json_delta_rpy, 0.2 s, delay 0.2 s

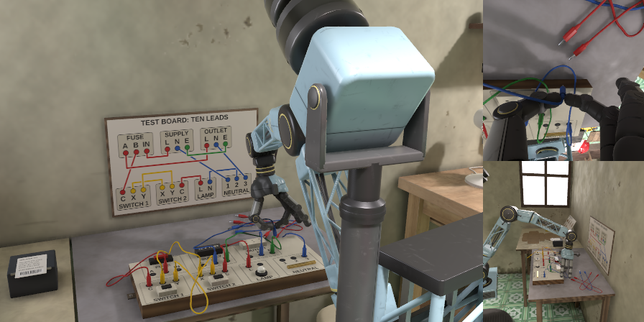R 673 -193 895, -20 -7 -98, -19 -98 11, 4, tips 0 -16 158, 30 102 173, 0 11 161, -30 102 173. Camera -469 645 1519, 82 -51 -27, -53 -85 0

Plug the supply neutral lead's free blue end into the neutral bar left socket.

{"arm": {"position": {"x": -0.1, "y": 0.3, "z": 27.8}, "grip": 0.00, "index": {"index_x": 0.0, "index_y": -3.3, "index_z": 1.1}, "ring": {"ring_x": 0.0, "ring_y": -1.4, "ring_z": 1.4}}}
